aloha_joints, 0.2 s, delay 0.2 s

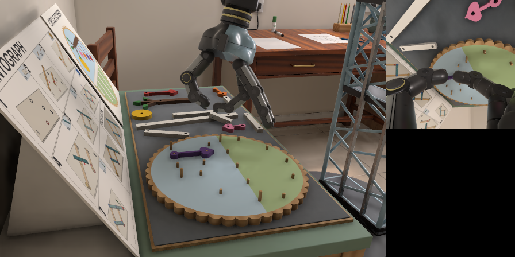R joints -42 70 -22 113 -40 -26 -67, 625 218 850, 29 12 -95, -78 60 -16, 7, tips 0 -16 158, 30 124 157, 0 14 160, -30 124 157. Torso joints 776. Camera 882 869 1123, -29 -86 -42, -95 31 2
[-0.727, 1.229, -0.389, 1.978, -0.692, -0.456, -1.176, 0.05, 0.000, -0.016, 0.158, 0.030, 0.124, 0.157, 0.000, 0.014, 0.160, -0.030, 0.124, 0.157, 0.776]

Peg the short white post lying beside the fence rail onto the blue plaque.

[-0.885, 1.309, -0.570, 2.054, -0.763, -0.617, -1.505, 0.05, 0.000, -0.016, 0.158, 0.030, 0.124, 0.157, 0.000, 0.013, 0.160, -0.030, 0.124, 0.157, 0.775]
